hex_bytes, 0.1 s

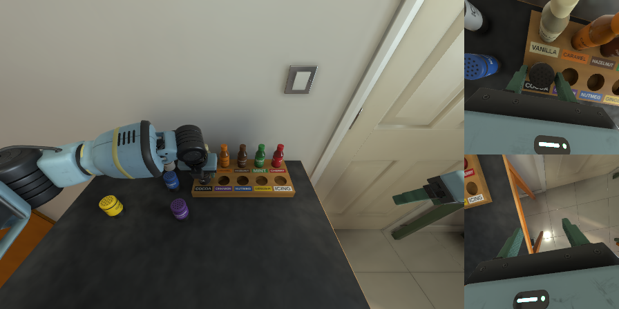R 427 312 193, -1 94 34, 100 1 0, 79. L -103 429 369, 0 94 34, 100 0 -1, 55. Base. Head 0 42. Camera 1352, 0 67 74, 100 0 0

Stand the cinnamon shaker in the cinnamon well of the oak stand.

80080080080080080047D8008007A18008008007FD800800800800800
